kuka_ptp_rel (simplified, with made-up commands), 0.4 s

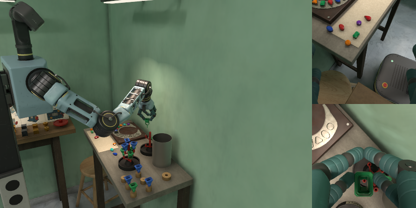R joints 43 33 -31 89 51 -88 79, 590 -204 199, 32 24 -92, 63 -78 2, 0, tips 19 -6 131, 19 7 131, -19 18 131, -19 -19 131. L joints -34 26 34 122 -88 89 -164, 313 283 156, 27 -76 -59, -93 -37 5, 112, tips 19 66 131, 19 -66 131, -19 -66 131, -19 66 131. Torso joints 829. Base. Camera -127 -1200 741, 57 74 -36, 80 -61 2

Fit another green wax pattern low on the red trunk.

R: PTP_REL {A1 -1.23, A2 -1.70, A3 -1.22, A4 -9.68, A5 2.97, A6 6.37, A7 -15.33}
L: PTP_REL {A1 0.02, A2 0.01, A3 0.01, A4 -0.08, A5 0.03, A6 0.02, A7 -0.05}
